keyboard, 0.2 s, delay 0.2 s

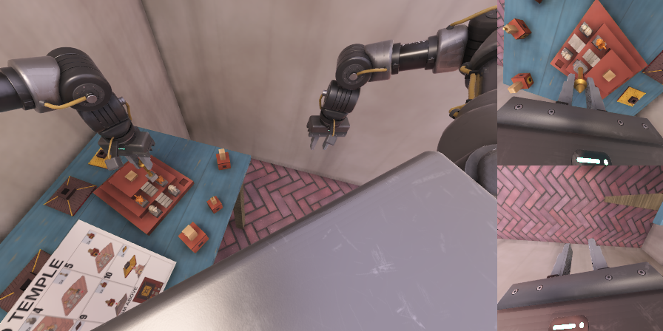R 238 593 448, 0 100 0, -100 0 -1, 31. L -300 529 332, 0 100 -1, -100 0 8, 21. Base. Camera 717, 0 85 53, 100 0 0

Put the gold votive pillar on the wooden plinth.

L> d16 f29 w9 x10
